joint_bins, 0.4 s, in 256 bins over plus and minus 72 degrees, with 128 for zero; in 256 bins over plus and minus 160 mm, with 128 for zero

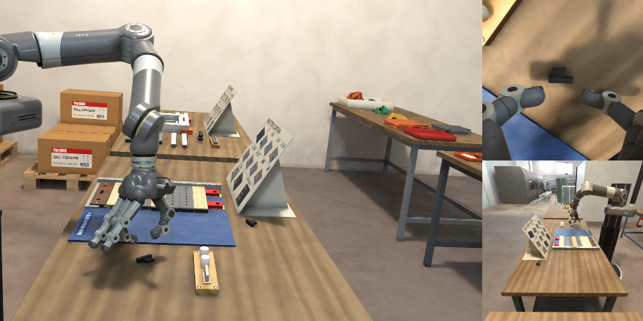R joints 43 78 -66 114 74 65 32, -12 -503 50, -10 -10 -99, -90 44 5, 43, tips 0 -34 158, 30 125 156, 0 32 160, -30 119 162. Torso joints 908. Base. Camera -1060 -1020 541, 94 26 -23, 29 -95 9

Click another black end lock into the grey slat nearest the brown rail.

129 129 129 127 129 128 129 72 128 128 128 128 128 128 128 128 128 128 128 128 128 128 128 128
